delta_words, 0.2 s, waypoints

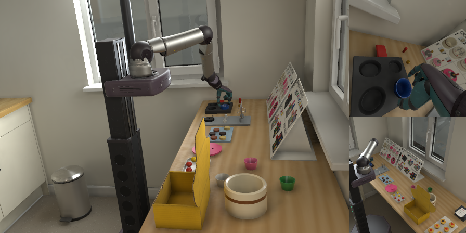R 252 663 2108, 0 100 0, 85 0 52, 46, tips 15 5 124, 15 89 126, 6 44 74, -10 41 63, -22 40 59. Base. Camera 719, -3 32 95, 100 10 0

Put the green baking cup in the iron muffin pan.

R right 4 up 50 near 29 cw 2 open 1t500499500i500500500m500500501r500500502l500500500 B500500500
